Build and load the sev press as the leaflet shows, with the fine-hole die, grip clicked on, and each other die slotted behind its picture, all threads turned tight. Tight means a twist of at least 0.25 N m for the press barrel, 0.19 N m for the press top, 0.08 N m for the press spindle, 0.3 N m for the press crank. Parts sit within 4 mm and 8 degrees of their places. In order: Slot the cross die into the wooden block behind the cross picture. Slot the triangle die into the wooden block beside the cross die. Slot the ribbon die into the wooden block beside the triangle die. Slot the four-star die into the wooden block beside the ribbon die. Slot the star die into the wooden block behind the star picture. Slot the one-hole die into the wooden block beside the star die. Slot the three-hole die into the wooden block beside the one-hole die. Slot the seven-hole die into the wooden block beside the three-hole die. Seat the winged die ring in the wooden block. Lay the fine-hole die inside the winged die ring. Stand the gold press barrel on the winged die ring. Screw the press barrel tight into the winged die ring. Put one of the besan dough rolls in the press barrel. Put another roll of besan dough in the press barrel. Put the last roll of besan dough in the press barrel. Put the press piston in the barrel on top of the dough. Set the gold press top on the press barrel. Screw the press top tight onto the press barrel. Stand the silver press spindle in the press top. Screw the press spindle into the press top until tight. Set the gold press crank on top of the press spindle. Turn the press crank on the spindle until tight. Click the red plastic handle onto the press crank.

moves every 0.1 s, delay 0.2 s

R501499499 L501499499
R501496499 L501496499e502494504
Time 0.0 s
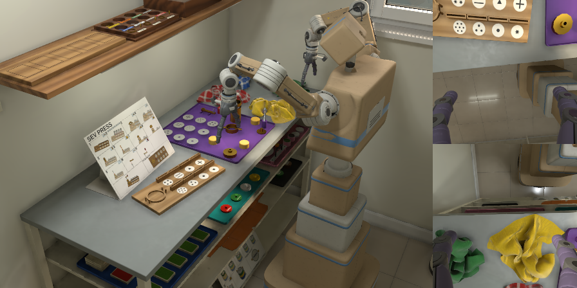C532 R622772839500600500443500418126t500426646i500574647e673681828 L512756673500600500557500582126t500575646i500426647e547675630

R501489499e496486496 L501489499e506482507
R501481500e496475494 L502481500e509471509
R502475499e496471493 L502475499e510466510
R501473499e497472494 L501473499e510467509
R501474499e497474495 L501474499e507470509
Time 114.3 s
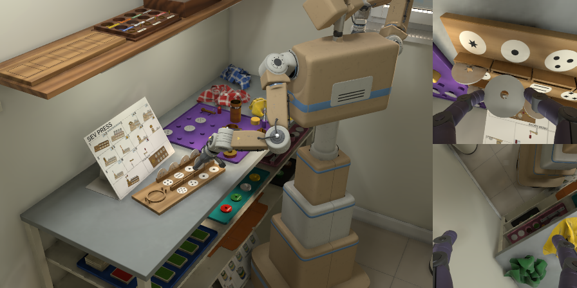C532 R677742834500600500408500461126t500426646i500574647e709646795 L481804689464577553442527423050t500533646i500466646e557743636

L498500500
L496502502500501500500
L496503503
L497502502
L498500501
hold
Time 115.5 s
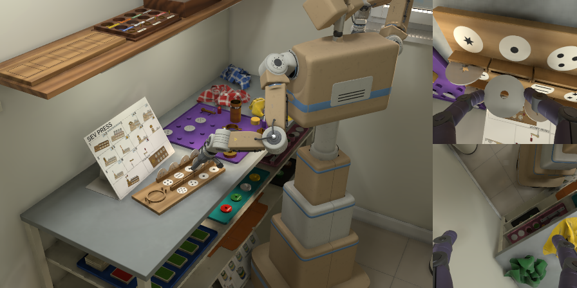C532 R677742834500600500408500461126t500426646i500574647e709646795 L479806691464577554442527423050t500533646i500466646e555744638

L500501500502500502500
L502502498503500505500
L504502496505500507500
L505501496507501509500
L504501496508501510500
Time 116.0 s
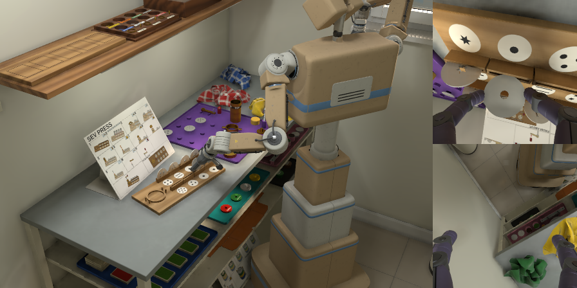C532 R677742834500600500408500461126t500426646i500574647e709646795 L479807691461573556441526424050t500533646i500466646e558746639

L503501496508500510500
L503501497506500507500
L502501498503500504500
hold
hold
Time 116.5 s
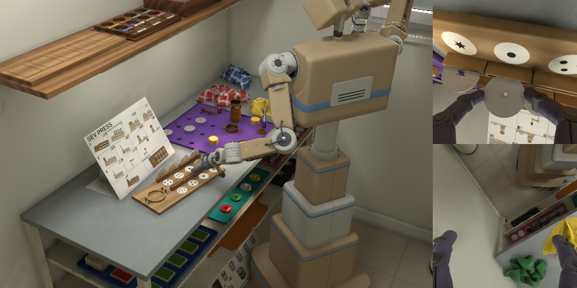C532 R677742834500600500408500461126t500426646i500574647e709646795 L480808690452560564436526428050t500533646i500466646e565747642

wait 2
Lt500489498i500517497
Lt500496499i500506499
Lt500501500i500499500
Lt500503500i500497500
Lt500504500i500496500
hold
Lt500503500i500498500
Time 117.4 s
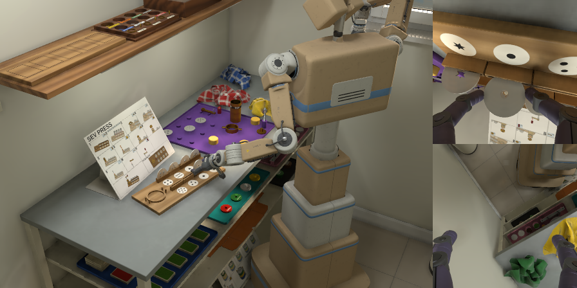C532 R677742834500600500408500461126t500426646i500574647e709646795 L480808690451559564436526428057t500537646i500463646e565748642

hold
hold
hold
hold
hold
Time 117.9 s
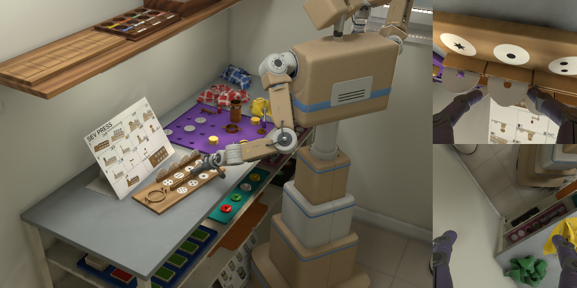C532 R677742834500600500408500461126t500426646i500574647e709646795 L480808690451559564436526428061t500539646i500461646e565747642

L500500499501500500500
hold
hold
L500486499t500502500i500499500
L500473501501499498500
L497470508509491490500
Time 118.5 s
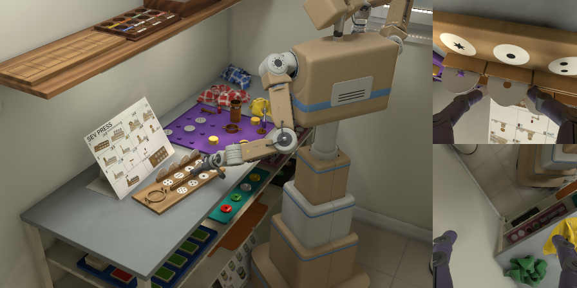C532 R677742834500600500408500461126t500426646i500574647e709646795 L480805690451559564437527427062t500540646i500461646e566747641

L493475518519482482500i500499500
L487481534524477476500
L482486548524476472500e482525527
L479490555523476472500
L479493556521477473500
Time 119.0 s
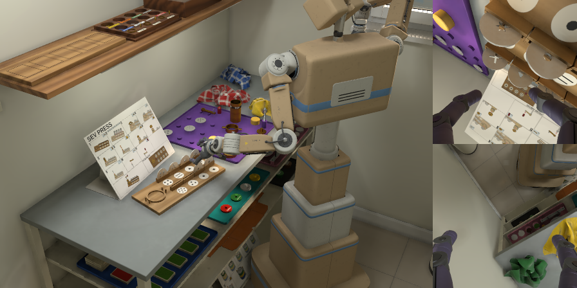C532 R677742834500600500408500461126t500426646i500574647e709646795 L474794707450555567483569430064t500541646i500460646e562752647

L478496557520477473500
L477498556519477473500
L477499556518476473500e472517552
L476500554517477474500e474513556
L475503555517476473500e476508560
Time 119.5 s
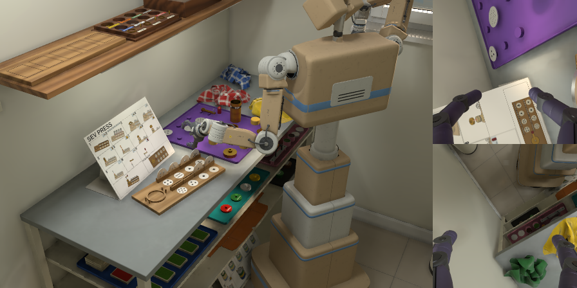C532 R677742834500600500408500461126t500426646i500574647e709646795 L463793735450557565541582460064t500541646i500460646e548764670

L473505554517475473500
L472507554516473472500
L472510552516471471500
L473512548516469471500
L475514542516468472500
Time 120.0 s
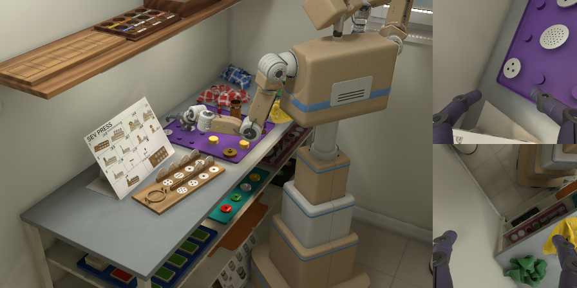C532 R677742834500600500408500461126t500426646i500574647e709646795 L448797765451563560584552513064t500541646i500460646e535763702

L481516531515468474500
L486516521513469476500
L493517510509477483500
L498517502504486491500
L500511498501493496500
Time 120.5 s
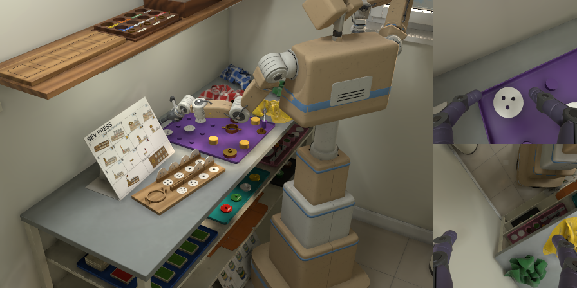C532 R677742834500600500408500461126t500426646i500574647e710646794 L438806781452571552576503565064t500541646i500460646e527754722

hold
hold
hold
L501505499
L501512498
L501515498
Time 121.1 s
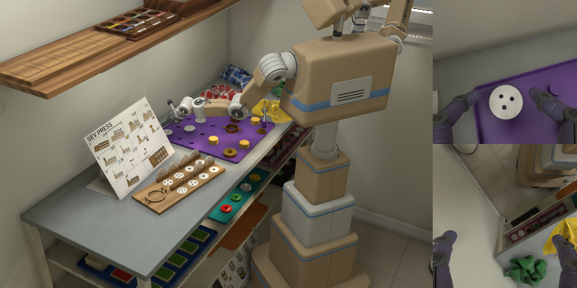C532 R677742834500600500408500461126t500426646i500574647e710646794 L438809781452572550572500569064t500541646i500460646e526753723

L501515498501500500500
L501513498
L501510499
L501505499
L501500499
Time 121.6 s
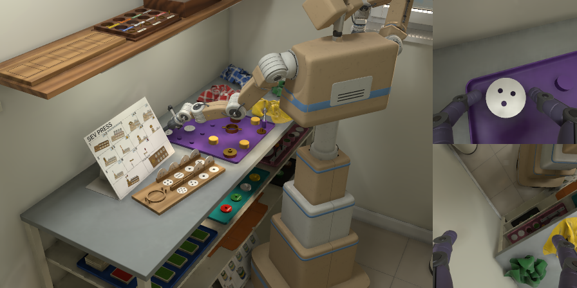C532 R677742834500600500408500461126t500426646i500574647e710646794 L438819781452572550572500569064t500541646i500460646e523752722

hold
hold
Lt500495500i500505500
hold
Lt500495500i500505500
Lt500495500i500505500
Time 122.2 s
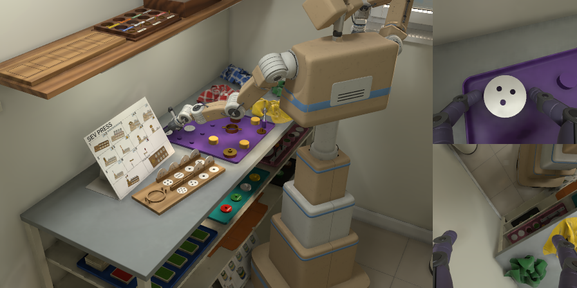C532 R677742834500600500408500461126t500426646i500574647e709646794 L438819781452572550572500569059t500538646i500462646e522751722

Lt500499500i500505500
Lt500497500
Lt500492499i500513498
Lt500485497i500520495
Lt500485496i500521494
Lt500484496i500523494
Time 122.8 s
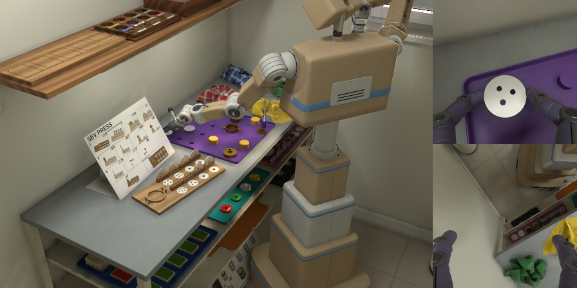C532 R677742834500600500408500461126t500426646i500574647e709646794 L438819781452572550572500569051t500534646i500466646e522751722

hold
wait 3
L501497499
hold
hold
hold
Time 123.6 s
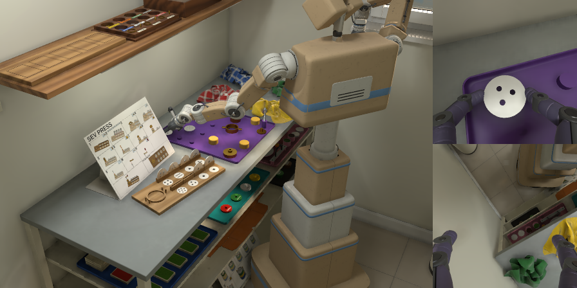C532 R677742834500600500408500461126t500426646i500574647e709646794 L438819781452572550572500569051t500534646i500467646e523752722

L501485498499502501500
L502472497497505504500
L508470489491514513500
L515472479484525522500
L523472467481531527500
L528471457479532527500
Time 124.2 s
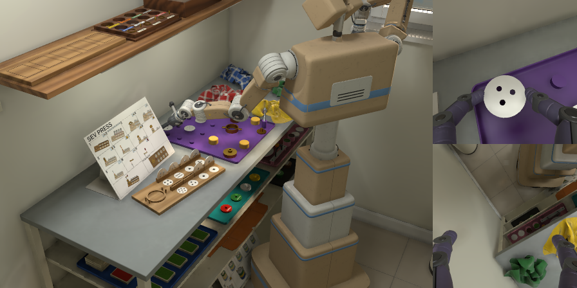C532 R677742834500600500408500461126t500426646i500574647e709646794 L441807776450570551583522552051t500534646i500467646e531758716

L528473450479531526500
L525476447479530525500
L521479443477531524500e503502441
L516483442477531523500
L512488438476532522500
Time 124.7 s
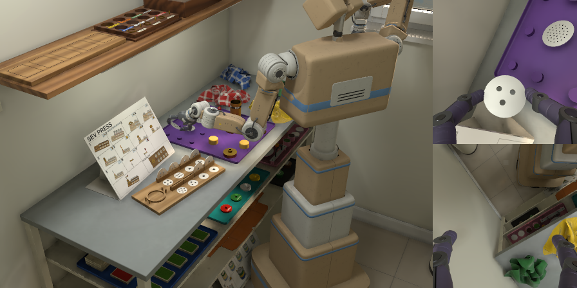C532 R677742834500600500408500461126t500426646i500574647e709646795 L454795753446565553575566494051t500534646i500467646e541766687

L509493438476532521500
L508497436476532519500
L508501436478531517500
L509504437480529514500
L511506438482527512500t500487497i500518495
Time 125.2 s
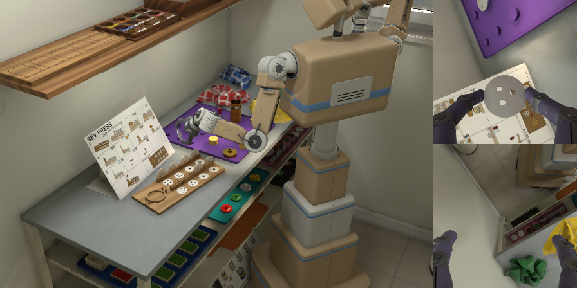C532 R677742834500600500408500461126t500426646i500574647e709646795 L459791720451569553523569432051t500534646i500467646e540756654

L515507438483526510500t500490499i500511498e509473465
L517508441484525508500t500503504i500494506
L512505464490516505500t500503504i500494506
L505501486496506502500t500501503i500496505
Lt500497501i500502502
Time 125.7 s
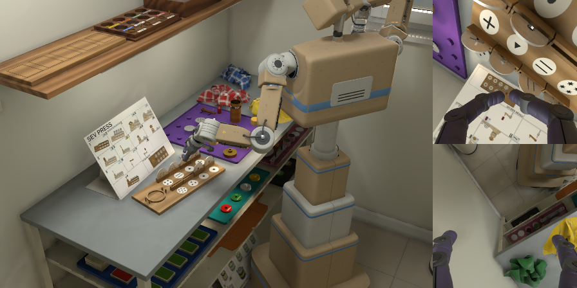C532 R677742834500600500408500461126t500426646i500574647e709646795 L467795688462577552472544415015t500518645i500486645e544742637

Lt500495500i500504500
Lt500495500i500506500
Lt500495500i500506500
Lt500495500i500506500
L501499499501499500500t500504500i500494500
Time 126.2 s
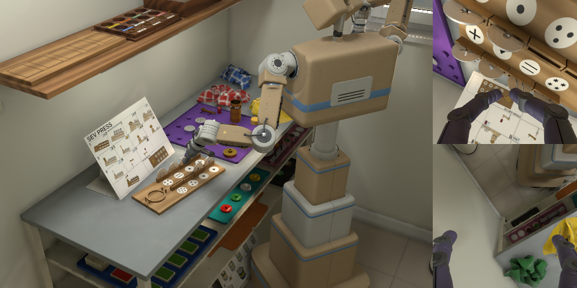C532 R677742834500600500408500461126t500426646i500574647e709646795 L467796688462577551471543414006t500512646i500490647e544742637

L500499505504492495500t500517500i500481500
L499498512508482489500t500527500i500469500
L497496520513472484500t500525500i500473500
L495493526516465480500e492509512
L494492529518462478500i500492499e487507512
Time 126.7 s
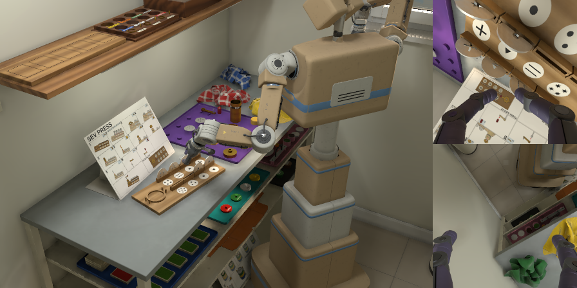C532 R677742834500600500408500461126t500426646i500574647e709646795 L466795693461577551499555416052t500535647i500467647e543745640

L494491530518460477500e484506511
L495492532519460477500e481505512
L497494533519460477500e480503512
L499498531518461478500e481504514
L500501531518460478500e483509521
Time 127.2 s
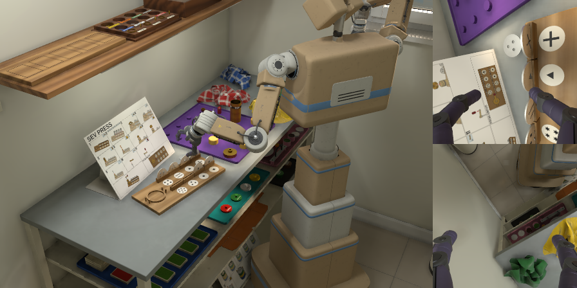C532 R677742834500600500408500461126t500426646i500574647e709646795 L463792708458578547566561457066t500542646i500459647e535748647

L501506530518459478500e484510524
L502510527517460478500e486508523
L502514523516460478500
L502517518515460480500
L502520512512466483500e511519532
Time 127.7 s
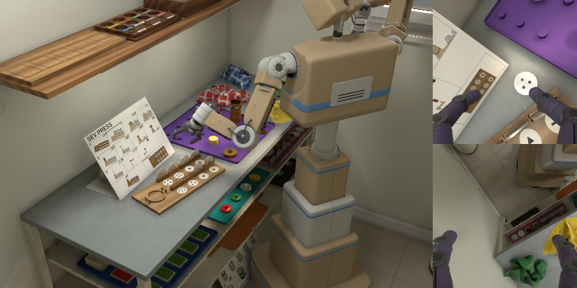C532 R677742834500600500408500461126t500426646i500574647e709646795 L463797725459582540587524542066t500542646i500459647e527754659

L502522506509474487500
L501522502505485493500
L501520499
L501512498
L501504498
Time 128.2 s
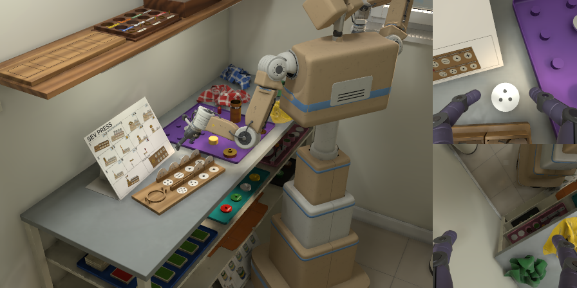C532 R677742834500600500408500461126t500426646i500574647e709646795 L463809729461585535566500575066t500542646i500459647e533760669

hold
hold
L500503500
L500509499
L501513498
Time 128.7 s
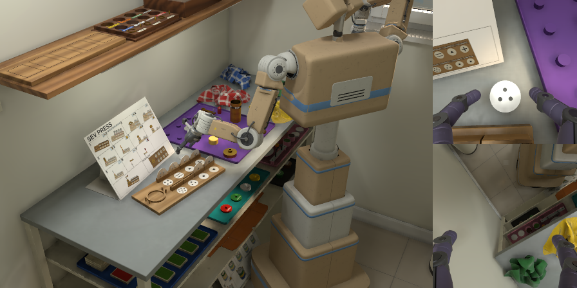C532 R677742834500600500408500461126t500426646i500574647e709646795 L463810729460585535566500575066t500542646i500459647e534760668

L501514498
L500512499501500501500
L500509499
L501505499
L501504499
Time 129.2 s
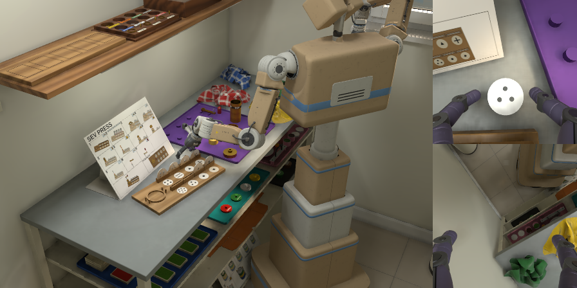C532 R677742834500600500408500461126t500426646i500574647e709646795 L463818729460585535566500575066t500542646i500459647e536760668

L501504499
L501503500
hold
hold
hold
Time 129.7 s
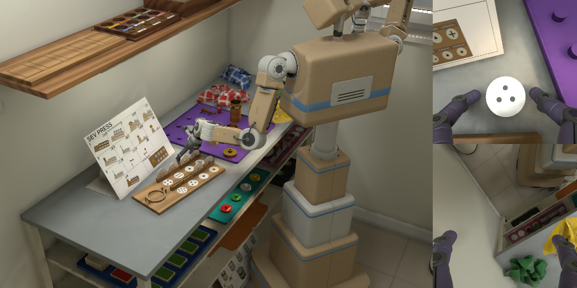C532 R677742834500600500408500461126t500426646i500574647e709646795 L463820729460584536566500575066t500541646i500459646e537761667

Lt500495500i500505500
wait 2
Lt500495500i500505500
Lt500495500i500505500
Lt500495500
Lt500495499i500505500
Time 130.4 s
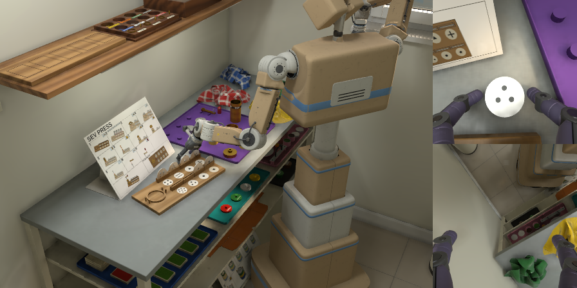C532 R677742834500600500408500461126t500426646i500574647e709646795 L463820729460584536566500575056t500537646i500464646e537761668

Lt500495499i500505500
Lt500495500
Lt500496500i500505500
Lt500496500
Lt500495500i500505500
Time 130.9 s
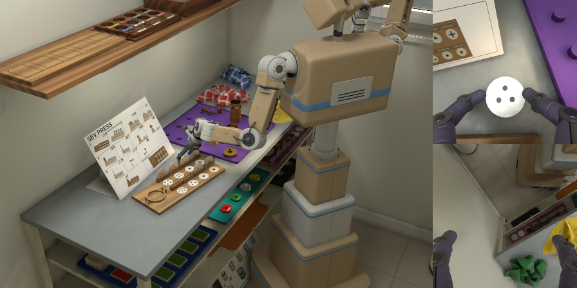C532 R677742834500600500408500461126t500426646i500574647e709646795 L463820729460584536566500575047t500531646i500467646e537761667

hold
Lt500495500i500505500
Lt500495500
Lt500495500i500505500
Lt500499500i500502500
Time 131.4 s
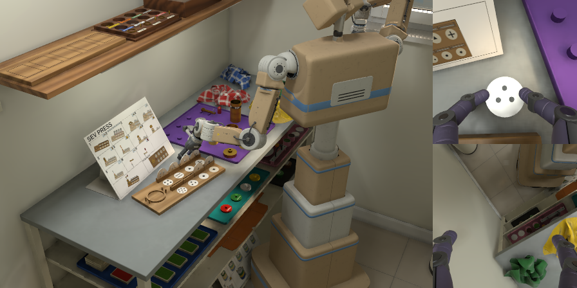C532 R677742834500600500408500461126t500426646i500574647e709646795 L463820729460584536566500575038t500526646i500471646e537761668

Lt500495498i500508498
Li500509498
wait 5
L500501499e505505509
Le515512524
Le522514537
Le522512543
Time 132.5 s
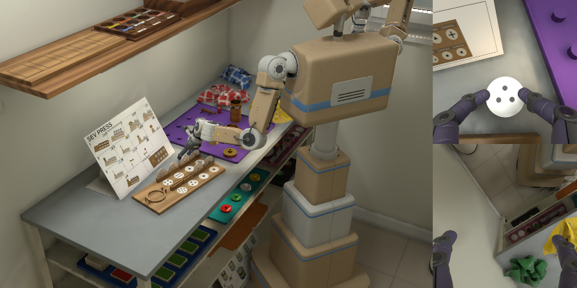C532 R677742834500600500408500461126t500426646i500574647e709646795 L463820729460584536566500575038t500526646i500472646e540763672

Le520508544
Le517505545
Le514501545
Le511498542
L501499499t500498499i500504499e506498529
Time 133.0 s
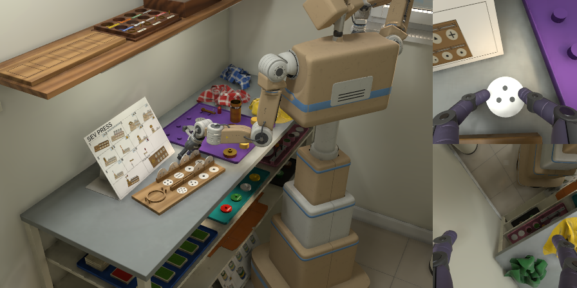C532 R677742834500600500408500461126t500426646i500574647e709646795 L463820729460584536567500575038t500526646i500472646e550767695

L501495499t500506500i500496500
L501492498499500499500t500514500i500489500
L500491498498500498500t500514500i500487500
L499491500495500494500t500509500
L498491501492500490500i500495500
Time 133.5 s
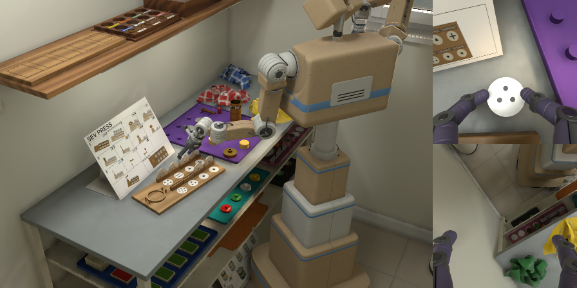C532 R677742834500600500408500461126t500426646i500574647e709646795 L463818729461585535567500575058t500538646i500464646e551766703

L498490501488500486500
L498489501486500484500
L499489501485499483500
L499489500485499483500
L498490500488500486500
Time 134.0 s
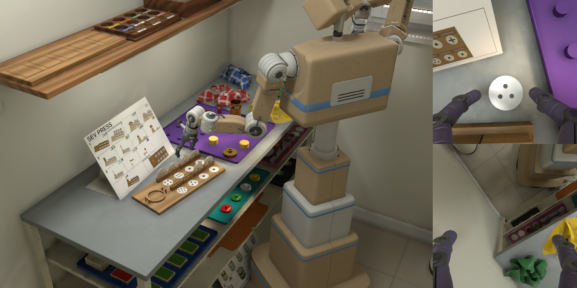C532 R677742834500600500408500461126t500426646i500574647e709646795 L463814729481597517567500575065t500541646i500459646e536764703

L499492500491500489500
L500495500495500494500
hold
hold
L501498499
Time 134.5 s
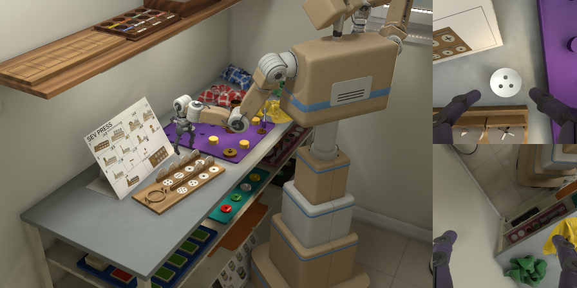C532 R677742834500600500408500461126t500426646i500574647e709646794 L463811729500600500566500575065t500541646i500459646e525759705

L501498499500500500500
Lt500504501i500497501
Lt500514503i500487502
Lt500524502i500476502
Lt500527499i500472499
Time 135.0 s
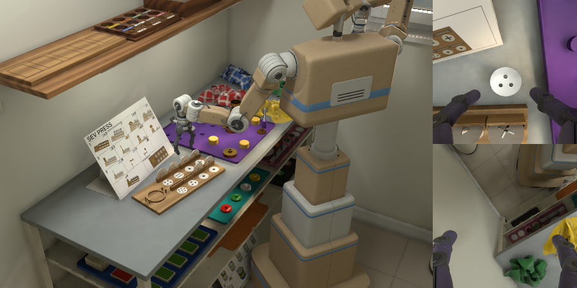C532 R677742834500600500408500461126t500426646i500574647e709646795 L463811729500600500566500575084t500551648i500451648e525759705

Lt500517498i500480498
Lt500508498
Lt500503499
hold
Lt500498500i500503500
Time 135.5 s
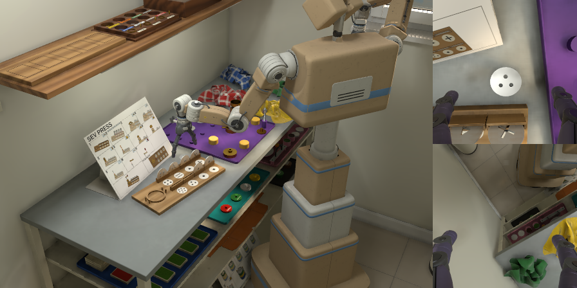C532 R677742834500600500408500461126t500426646i500574647e709646795 L463811729500600500566500575126t500574646i500426647e525759705

Lt500487500i500512500
hold
Lt500490499i500510499
Lt500494499i500510499
Lt500495500i500511500
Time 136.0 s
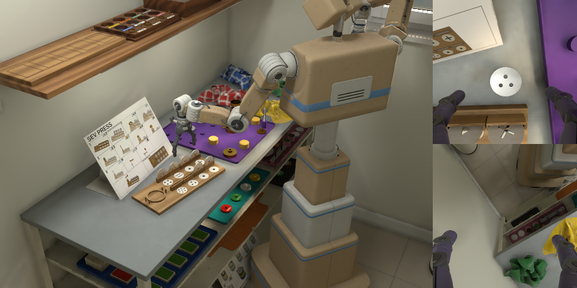C532 R677742834500600500408500461126t500426646i500574647e709646795 L463811729500600500566500575103t500560646i500440647e525759705

Lt500495500i500512500
Lt500494500i500512498
Lt500492500i500512493
Lt500492500i500506496
Lt500492499i500503496
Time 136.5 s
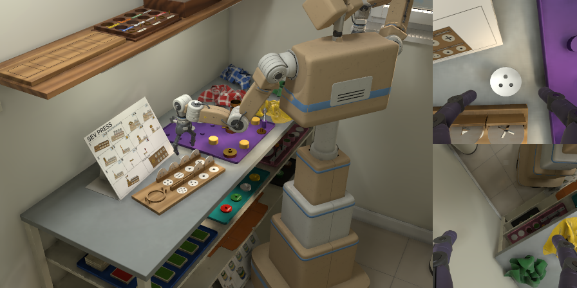C532 R677742834500600500408500461126t500426646i500574647e709646795 L463811729500600500566500575077t500552646i500458644e525759705

Lt500492495
Lt500500499i500502499
Lt500499502i500507499
Lt500497497i500500499
Lt500494498i500503500
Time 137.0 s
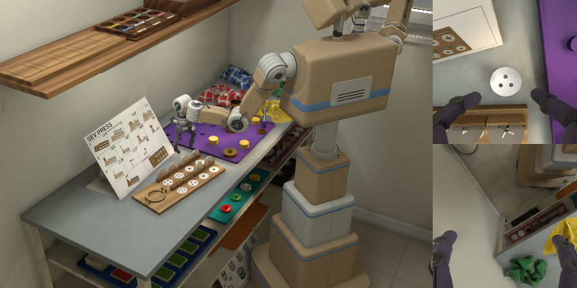C532 R677742834500600500408500461126t500426646i500574647e709646795 L463811729500600500566500575065t500544645i500463640e525759705

Lt500494498i500504500
Lt500501499i500497500
Lt500501497i500496500
L500499499t500504500i500493504
L500501499t500503502i500495504
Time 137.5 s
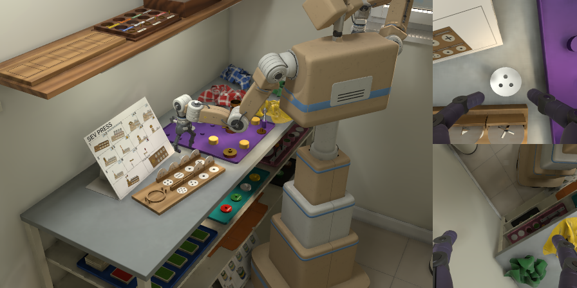C532 R677742834500600500408500461126t500426646i500574647e709646795 L463811729500600500566500575061t500539640i500462640e525759705

L500504499
L501508499501500499500t500501502
L501510500
L500511500
L500511499501500500500
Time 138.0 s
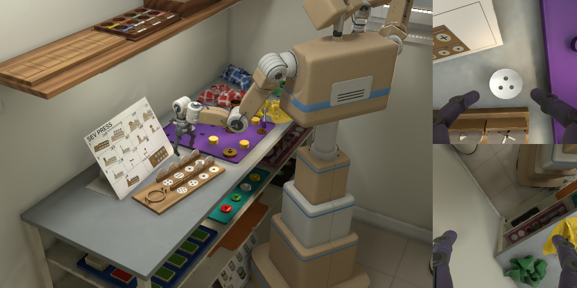C532 R677742834500600500408500461126t500426646i500574647e709646795 L463815729501600501566499575068t500543644i500458644e524759704

L500509499
L500506499
L500503499
hold
hold
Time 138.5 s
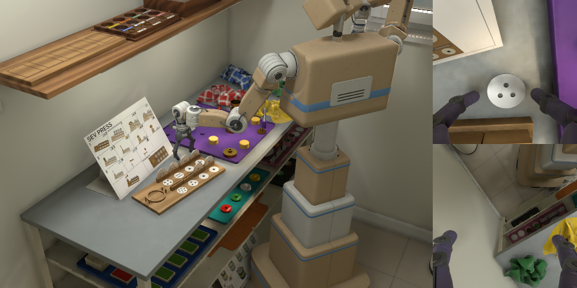C532 R677742834500600500408500461126t500426646i500574647e709646795 L462819729501600501566498575068t500543644i500458644e524759703

L501500500
L501502500
L501502499
L501501499
L501500499
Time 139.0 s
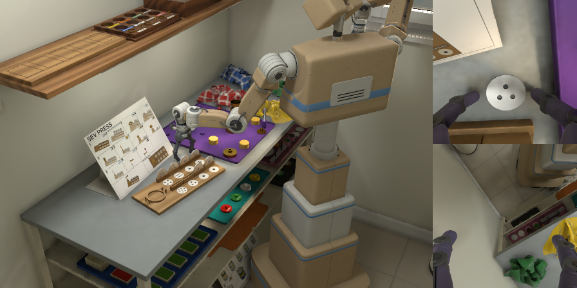C532 R677742834500600500408500461126t500426646i500574647e709646795 L462820729501600501566498575068t500543644i500458644e524759703

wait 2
L501500499t500495494i500505493
L501501499t500494492
Li500505493
Lt500498496i500504493
L500499500t500499498i500505494
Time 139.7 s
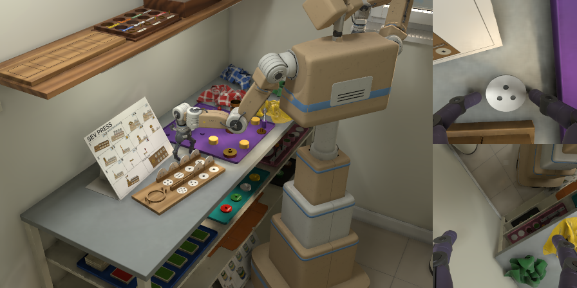C532 R677742834500600500408500461126t500426646i500574647e709646795 L463821729501600501566498575058t500537637i500463638e524759703

L500500500i500505496
Lt500503505i500505498
Lt500504506i500504499
L501498499i500505499
Li500505500
